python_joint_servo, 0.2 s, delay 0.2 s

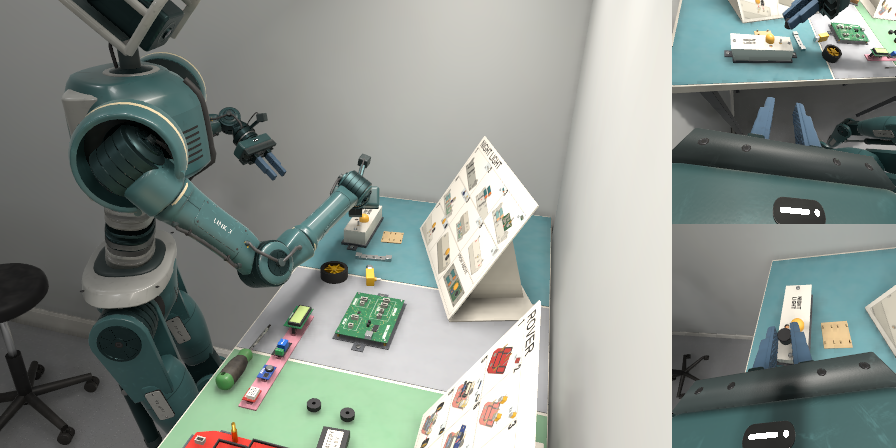R joints 39 -5 -47 73 -124 57 -37, 487 196 108, 15 81 -57, 98 -18 0, 19. L joints -49 37 47 123 -77 64 -63, 293 370 137, 59 -58 -57, -70 -71 1, 27. Torso joints 483. Base. Camera 275 -1148 732, 11 89 -45, 99 -12 -1
right.servo_j([0.678, -0.086, -0.828, 1.279, -2.161, 0.987, -0.648])
right.gripper.move(0.019)
left.servo_j([-0.863, 0.646, 0.816, 2.152, -1.343, 1.118, -1.094])
left.gripper.move(0.027)
torso.move(0.483)
base.move(0.000, 0.000, 0.000)

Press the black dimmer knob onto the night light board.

right.servo_j([0.676, -0.121, -0.839, 1.175, -2.143, 0.926, -0.717])
right.gripper.move(0.000)
left.servo_j([-0.863, 0.646, 0.816, 2.152, -1.342, 1.119, -1.094])
